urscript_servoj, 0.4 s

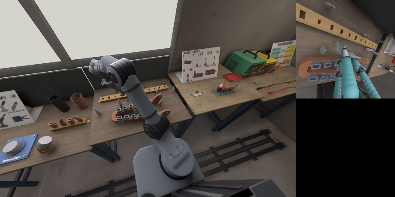R joints -20 -15 33 82 -49 78 -42, 621 185 157, 24 -34 -91, 87 -34 36, 27. Torso joints 698. Base. Camera 15 148 728, 62 -17 -76, -27 -96 0
servoj([-0.3409, -0.2546, 0.5845, 1.4375, -0.8542, 1.3596, -0.7396])
rq_move(202)
set_torso([0.698])
set_base([0.000, 0.000, 0.0000])

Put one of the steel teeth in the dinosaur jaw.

servoj([-0.4641, -0.3021, 0.5001, 1.5348, -0.8711, 1.5411, -0.4862])
rq_move(252)
